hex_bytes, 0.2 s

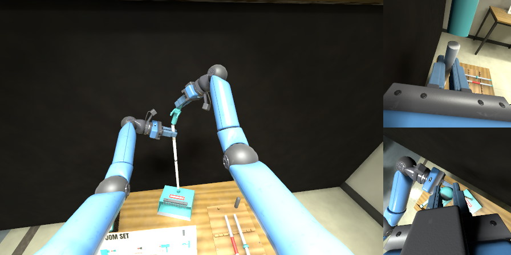R -54 305 641, -68 67 30, 60 27 75, 23. L -93 472 634, 91 37 18, 19 0 -98, 14. Base. Head 0 34. Camera 1075, 0 57 82, 100 0 0

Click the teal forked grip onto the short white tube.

7DA812827810814808FFF800800800800800800FFF800800800800800
